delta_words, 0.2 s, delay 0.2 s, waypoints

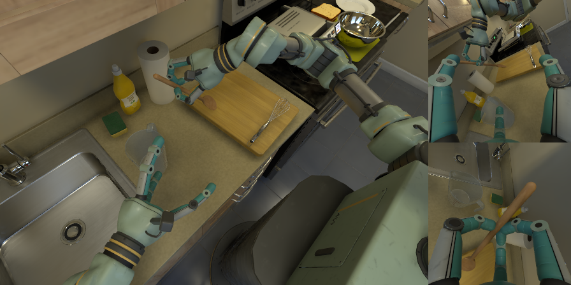R -84 426 418, -77 63 8, -18 -34 92, 7, tips 0 -16 131, 6 7 130, -7 7 130. L -59 424 177, 40 14 91, 90 13 -42, 142, tips 0 82 147, 71 -41 147, -71 -41 147. Camera 740, 4 86 50, 100 -5 0

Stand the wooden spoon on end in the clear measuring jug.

R left 104 up 55 near 67 tipnear 14 cw 8 tipleft 19 close 6t500508495i494493494m507493494 L right 0 tipaway 0
